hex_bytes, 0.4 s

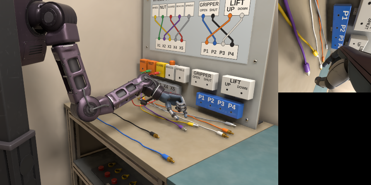R 169 356 894, 39 63 -67, 88 -4 47, 17, tips 13 19 104, 12 60 105, 5 36 62, -8 34 55, -18 33 50. Base. Camera 408, 0 28 96, 100 -1 0

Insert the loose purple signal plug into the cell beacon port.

85480685F84A7F3818C94800800800800800800800800800800800800800800800800800800
